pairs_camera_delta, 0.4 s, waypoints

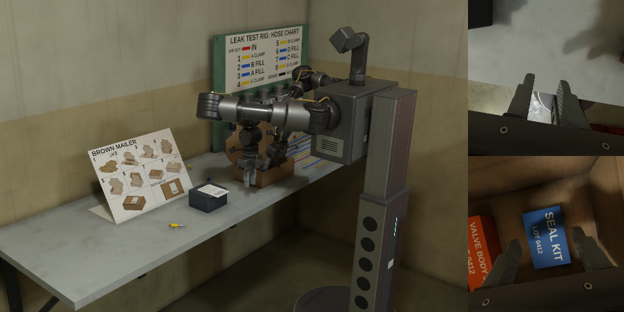R 176 43 2432, -27 79 54, 66 -26 71, 66. L 66 113 2145, 0 94 34, 67 -25 70, 30. Base. Camera 1721, 1 -94 -34

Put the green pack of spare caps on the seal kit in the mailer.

R: position x=+26 y=-72 z=-18 rotation rx=+0.0 ry=+0.8 rz=+0.4 grip=+11 | L: position x=+0 y=+0 z=+0 | base forward=+0 left=+0 turn_left=+0.0
